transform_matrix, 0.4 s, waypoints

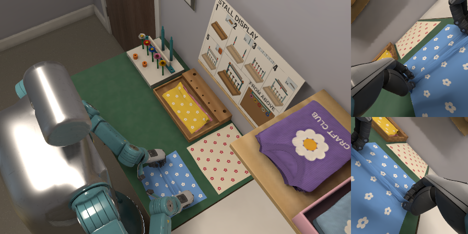R 353 -237 14, -1 0 -100, 100 2 -1, 0, tips 16 36 123, 21 50 123, 5 49 124. L 352 -36 14, 0 0 -100, -100 -1 0, 0, tips 16 -44 121, 24 -55 124, 4 -53 123. Base. Camera 96 -558 1399, 28 43 -86, 85 -53 2
right matrix: -0.020 1.000 -0.007 0.353 1.000 0.020 -0.004 -0.237 -0.004 -0.007 -1.000 0.014; gripper: 0.000; thumb: 0.016 0.036 0.123; index: 0.021 0.050 0.123; middle: 0.005 0.049 0.124
left matrix: 0.014 -1.000 -0.004 0.352 -1.000 -0.014 -0.005 -0.036 0.005 0.004 -1.000 0.014; gripper: 0.000; thumb: 0.016 -0.044 0.121; index: 0.024 -0.055 0.124; middle: 0.004 -0.053 0.123
base: 0.000 0.000 0.000

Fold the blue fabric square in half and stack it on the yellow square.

right matrix: -0.020 1.000 -0.010 0.352 1.000 0.020 -0.003 -0.237 -0.003 -0.010 -1.000 0.011; thumb: 0.019 0.067 0.108; index: 0.019 0.032 0.114; middle: 0.005 0.036 0.119
left matrix: 0.013 -1.000 -0.010 0.351 -1.000 -0.013 -0.001 -0.037 0.001 0.010 -1.000 0.011; thumb: 0.019 -0.070 0.107; index: 0.019 -0.035 0.115; middle: 0.005 -0.045 0.119
